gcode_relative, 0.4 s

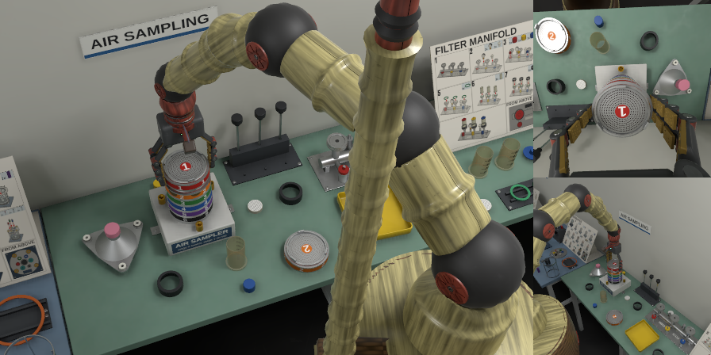R 549 481 202, 0 0 -100, -34 94 0, 107. Base. Camera -508 321 1500, 62 -1 -78, -2 -100 1

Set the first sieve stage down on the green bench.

G91 G1 X-20.3 Y12.9 Z42.9 A0.0 B0.0 C0.0 S95.9
